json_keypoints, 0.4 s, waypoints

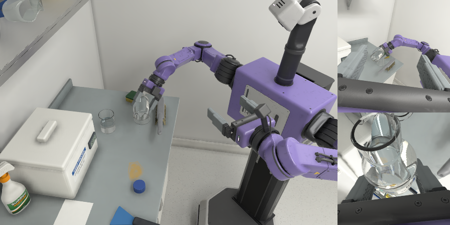R 433 -391 158, 70 12 -71, -70 32 -64, 71. L 442 72 479, -17 -98 -7, -98 17 5, 94. Camera 923 433 958, -47 -60 -65, -80 60 3
{"right": {"points": [349.4, -405.8, 242.5, 464.8, -405.9, 186.5, 401.4, -376.7, 128.9]}, "left": {"points": [462.3, 189.6, 487.5, 385.6, 81.2, 481.9, 497.8, 62.1, 476.3]}}

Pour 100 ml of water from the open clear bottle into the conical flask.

{"right": {"points": [347.5, -407.3, 244.8, 460.6, -404.3, 187.9, 405.0, -376.9, 136.2]}, "left": {"points": [461.8, 190.2, 487.6, 385.2, 81.8, 481.9, 497.4, 62.7, 476.5]}}
